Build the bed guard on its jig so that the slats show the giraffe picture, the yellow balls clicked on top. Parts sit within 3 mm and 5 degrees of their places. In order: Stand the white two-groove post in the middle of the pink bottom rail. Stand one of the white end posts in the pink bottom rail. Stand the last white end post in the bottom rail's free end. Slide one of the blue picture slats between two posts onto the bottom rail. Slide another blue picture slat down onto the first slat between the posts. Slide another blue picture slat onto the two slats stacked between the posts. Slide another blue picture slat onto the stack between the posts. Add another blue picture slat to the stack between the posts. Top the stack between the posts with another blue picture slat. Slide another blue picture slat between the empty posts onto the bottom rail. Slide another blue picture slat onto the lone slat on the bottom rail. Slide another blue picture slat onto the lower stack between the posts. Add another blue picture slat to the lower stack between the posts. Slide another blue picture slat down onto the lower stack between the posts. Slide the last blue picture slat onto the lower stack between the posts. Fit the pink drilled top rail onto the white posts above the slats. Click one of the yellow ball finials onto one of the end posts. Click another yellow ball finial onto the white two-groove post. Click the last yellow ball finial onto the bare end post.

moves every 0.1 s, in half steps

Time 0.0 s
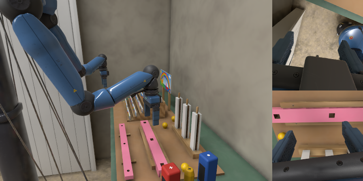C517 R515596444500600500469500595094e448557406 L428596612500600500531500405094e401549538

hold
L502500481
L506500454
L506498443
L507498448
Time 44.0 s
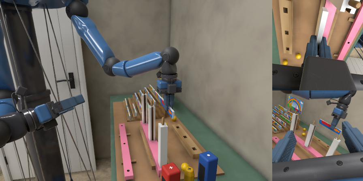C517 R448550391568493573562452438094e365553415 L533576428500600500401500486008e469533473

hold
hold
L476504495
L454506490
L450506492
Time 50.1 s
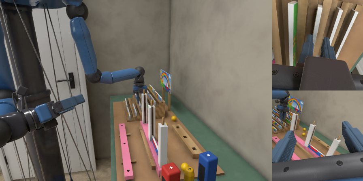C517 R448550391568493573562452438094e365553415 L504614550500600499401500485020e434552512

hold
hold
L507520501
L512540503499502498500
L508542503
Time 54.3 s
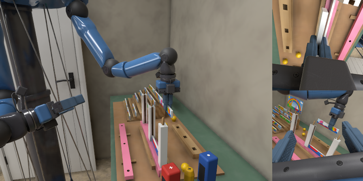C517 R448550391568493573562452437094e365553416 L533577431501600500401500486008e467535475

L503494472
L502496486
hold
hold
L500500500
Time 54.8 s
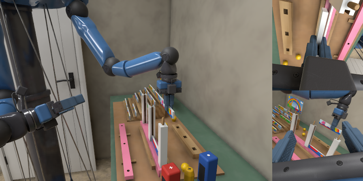C517 R448550391568493573562452438094e365553415 L533576428501600499401501486008e469533473

hold
L496500500
L474502496
L456506494
L450508492
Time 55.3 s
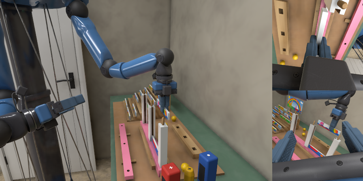C517 R448550391568493573562452438094e365553415 L527577426501600499401501486008e465536474

L456508494
L472508497501500502500
L488510497
L497514499
L500514500
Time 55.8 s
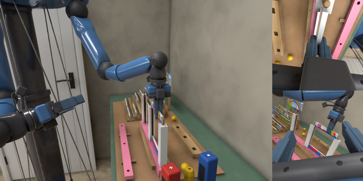C517 R448550391568493573562452438094e365553415 L522580425500600499401500486008e461539474

hold
hold
L500498500
hold
L500506500
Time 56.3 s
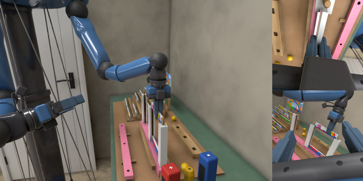C517 R448550391568493573562452438094e365553415 L522581425500600499401500486008e461539475

L500532500
L501562502
L501582502
L500592500
L500598500
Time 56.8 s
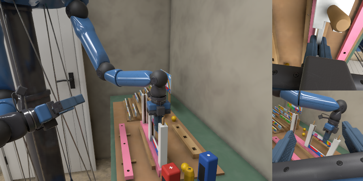C517 R448550391568493573562452438094e365553415 L522602426500600500401500486008e459540476

L500596500
L500580500
L500560500
L500540500
L498524501499500498512
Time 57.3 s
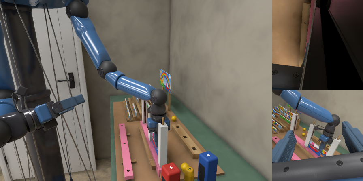C517 R448550391568493573562452438094e365553416 L522620425500600499401500486008e462538474

L500510500
hold
L500500500
hold
hold
hold
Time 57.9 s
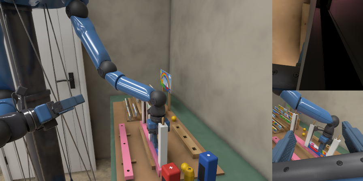C517 R448550391568493573562452438094e365553415 L522621426501600499401501486020e462538474

hold
L500472500
L506446504
L535442519
L567448536
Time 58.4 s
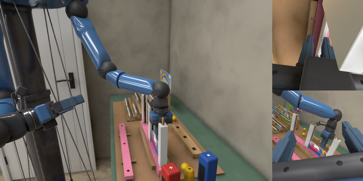C517 R448550391568493573562452438094e365553415 L525612427501600499401501486020e462538475

L582450555
L578456572
L550470596
L517486615
L494496623
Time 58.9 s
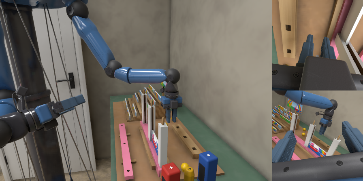C517 R448550391568493573562452438094e365553415 L541602454501600499401500486020e468538484

L485498623
L480502623
L482502622
L485502623
L485504623503500501500
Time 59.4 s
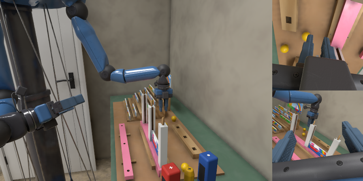C517 R448550391568493573562452438094e365553415 L536602488501600499401501486020e457546499

L482504622
L480502623
L483500624
L483500624
L485502623
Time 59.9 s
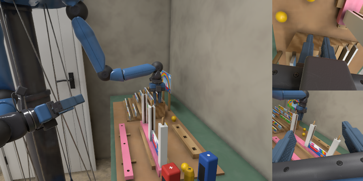C517 R448550391568493573562452438094e365553415 L531603522500600499401500486020e452548509

L484502621
L485500618
L487500613
L489500588
L491500559
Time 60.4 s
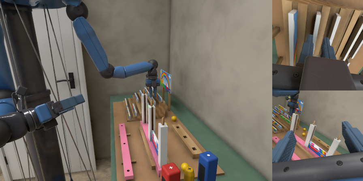C517 R448550391568493573562452438094e365553415 L527603551500600499401500486020e453547519

L495500528
hold
hold
hold
hold
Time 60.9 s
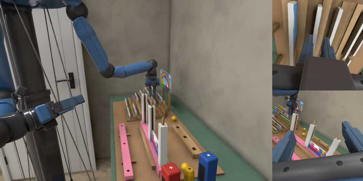C517 R448550391568493573562452438094e365553415 L526603553500600500401500486020e454546520

hold
L505520502
L510538502
L510542502498498501500
L505534502
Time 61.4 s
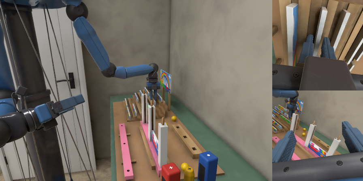C517 R448550391568493573562452438094e365553415 L528611554500600499401500485020e456545521

L500522500
L500510500
hold
hold
L497500499502500499480
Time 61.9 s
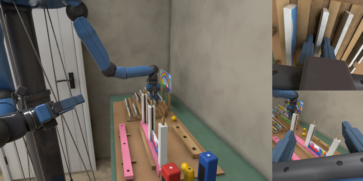C517 R448550391568493573562452438094e365553415 L528613554500600499401500485020e456545521

hold
L500500500
hold
hold
L500498500
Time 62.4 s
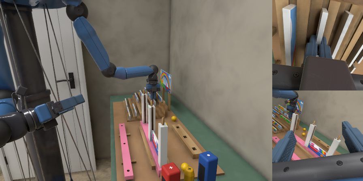C517 R448550391568493573562452438094e365553415 L528613554500600500401500485008e456545521

hold
hold
L500470500
L500440491
L501436458
L501446423
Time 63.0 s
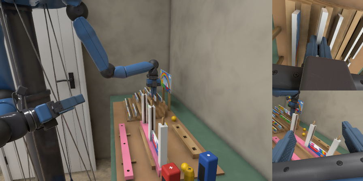C517 R448550391568493573562452438094e365553415 L528602547501600500401501485008e454546519

L504460395
L503470380
L505474375
L505476375
L503476376
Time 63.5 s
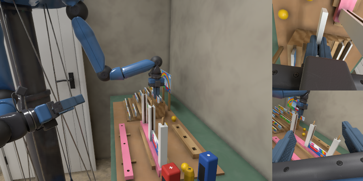C517 R448550391568493573562452438094e365553415 L530593514500600500401500485008e451548509

L504478378
L503476376
L505476375
L505474375498502501500
L505474375
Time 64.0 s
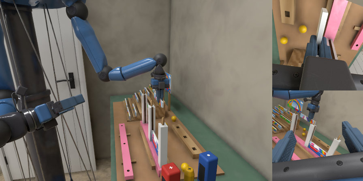C517 R448550391568493573562452438094e365553416 L531586480500600500401500486008e455547499

L505476375
L505476375
L506474377
L504474378
L503476380
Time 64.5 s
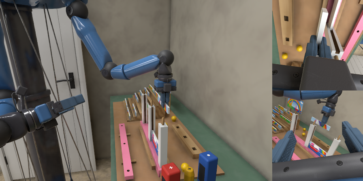C517 R448550391568493573562452438094e365553416 L532580445500600500401500486008e463541484

L503476389
L503482418
L503488448
L502492471
L502494484
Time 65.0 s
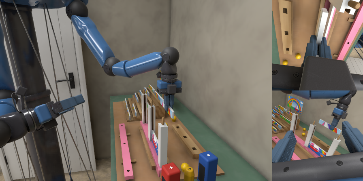C517 R448550391568493573562452438094e365553415 L533576428500600500401500486008e469533473

L499498494
hold
hold
L477504497
L454508494
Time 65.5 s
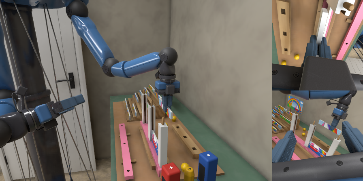C517 R448550391568493573562452438094e365553415 L530577427500600499401500486008e468534473

L449508494502500499500
L456506495
L472508497
L488512497
L497514499
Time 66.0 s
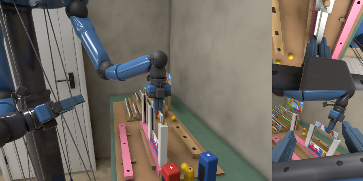C517 R448550391568493573562452438094e365553415 L522579425500600500401500486008e461538474

L500514500
hold
hold
hold
hold
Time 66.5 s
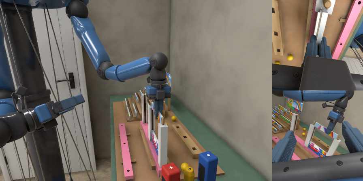C517 R448550391568493573562452438094e365553415 L522581425500600500401500486008e461539474

L501526502
L501554502500498500500
L500572500
L500578500
L500580500
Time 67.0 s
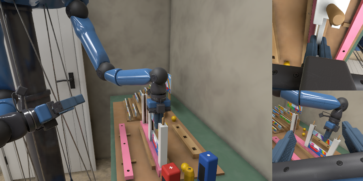C517 R448550391568493573562452438094e365553415 L522598426500600500401500485008e459540475

L500578500
L500562500
L500540500
L500526500
L500518500500500500512
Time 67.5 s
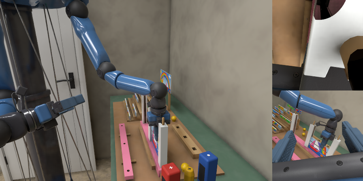C517 R448550391568493573562452438094e365553415 L522612426500600500401500485008e460539475

L498508501
L500502500
hold
hold
hold
hold
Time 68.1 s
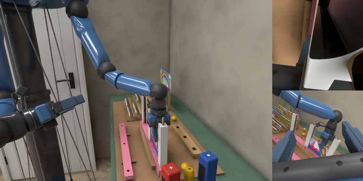C517 R448550391568493573562452438094e365553415 L522613425500600500401500485020e460539475

hold
L501472502
L509448505
L543456522
L580476545
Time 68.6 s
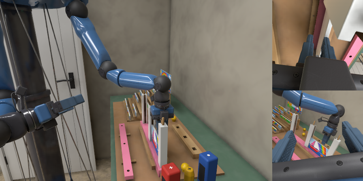C517 R448550391568493573562452438094e365553415 L528604429500600500401500485020e462538475

L588490570
L574494592
L536496611
L503498624
L483498628
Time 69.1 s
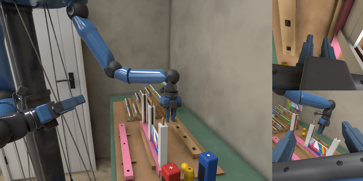C517 R448550391568493573562452438094e365553415 L540603458500600500401500485020e467539486

L480498627
L480500627
L482500626
L484502626
L484502626
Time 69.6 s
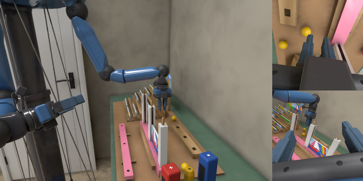C517 R448550391568493573562452438094e365553415 L535603493500600500401500485020e456547501

L482500626
L481498629
L482498626
L484500626
L483500628
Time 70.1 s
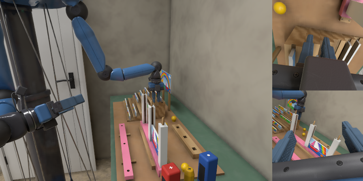C517 R448550391568493573562452438094e365553415 L529603529500600500401500485020e452548511

L483500628
L485500627
L485498627
L485498627
L483500628
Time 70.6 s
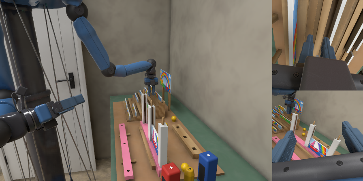C517 R448550391568493573562452438094e365553415 L525603565500600500401500485020e455545523

L483498628
L482498626
L485498623
L484498617
L489498593
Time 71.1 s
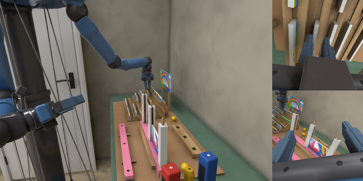C517 R448550391568493573562452438094e365553415 L520603598500600500401500485020e462536542

L492498561
L495498528
L501498506
hold
hold
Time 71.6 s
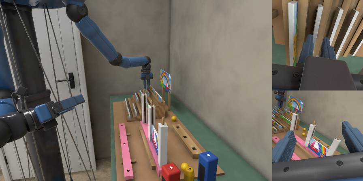C517 R448550391568493573562452438094e365553415 L519603604500600500401500485020e464531548

L500500500
hold
L503510501
L508530503497502499500
L510540502
